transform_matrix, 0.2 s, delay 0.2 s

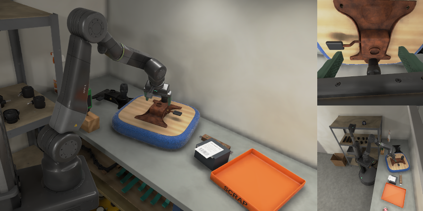R 567 179 1118, 32 32 -89, -72 70 0, 107. Base. Camera -21 -822 1711, 45 76 -47, 88 -46 9
matrix: -0.622 -0.716 0.316 0.567 -0.638 0.698 0.324 0.179 -0.453 0.000 -0.891 1.118; gripper: 0.107
base: 0.000 0.000 0.000

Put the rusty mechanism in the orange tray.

matrix: -0.618 -0.635 0.463 0.591 -0.509 0.772 0.381 0.218 -0.599 0.000 -0.800 1.085
